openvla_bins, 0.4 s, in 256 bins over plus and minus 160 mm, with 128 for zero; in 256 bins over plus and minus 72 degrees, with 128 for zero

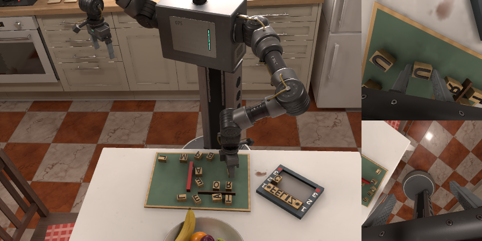R -324 -294 1594, 10 74 66, -66 -45 60, 110. L 208 206 1568, 10 74 66, 8 66 -75, 41. Camera 1999, -10 -74 -66

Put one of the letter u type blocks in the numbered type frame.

128 128 128 128 128 128 255 128 128 128 128 128 128 72
